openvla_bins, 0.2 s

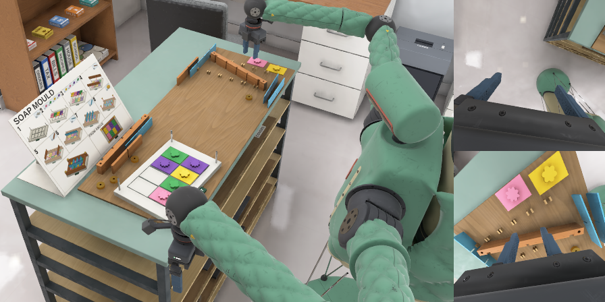R 98 -408 2181, -6 73 68, 71 51 -49, 45. L -90 267 1210, -5 73 68, 32 -64 70, 110. Base. Camera 1289, 5 -73 -68

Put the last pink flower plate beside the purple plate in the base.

145 106 154 128 132 130 105 128 128 128 128 128 128 255 128 128 128
